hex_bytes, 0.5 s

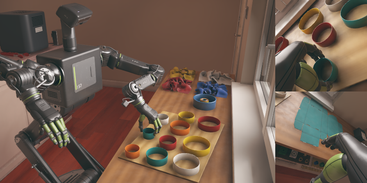R -291 492 796, 0 100 0, 87 0 -50, 96, tips 15 -12 123, 21 106 124, 4 106 125, -13 107 122, -28 104 102. L 51 688 1156, -1 100 0, -92 0 40, 55, tips 15 -10 125, 24 -81 126, 6 -81 126, -10 -40 66, -21 -39 60. Base. Camera 728, 0 38 92, 100 1 0

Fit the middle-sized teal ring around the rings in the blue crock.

7FC8018028008008000008008008008008008008008008008008008008008008007BE7EE61B8008008009BC8047877F08068497FC8008487F18018007C18118007CB800800800
